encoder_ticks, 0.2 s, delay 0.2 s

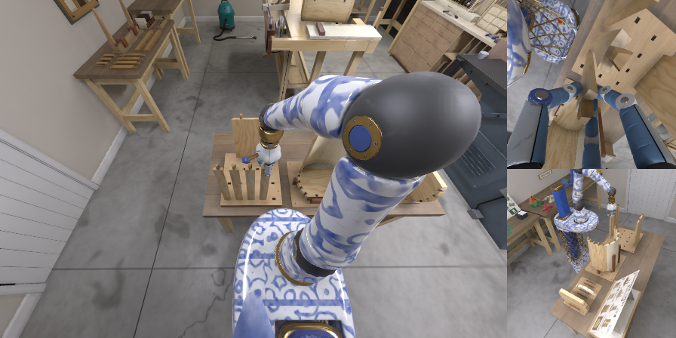R joints 2 6 20 129 -2 46 20, 370 100 292, 0 1 -100, 100 0 0, 10, tips 0 -23 147, 6 4 147, -7 4 148. Torso joints 581. Base. Head 0 58. Camera 9 151 861, 53 0 -85, 0 -100 0
2065,2116,2277,3512,2021,2570,2275,10,0,-23,147,6,4,147,-7,4,148,581,0,0,2048,2049,2708

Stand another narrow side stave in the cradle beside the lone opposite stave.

2069,2084,2276,3488,2037,2623,2260,8,0,-4,139,-16,-8,131,13,-7,132,581,0,0,2048,2049,2708
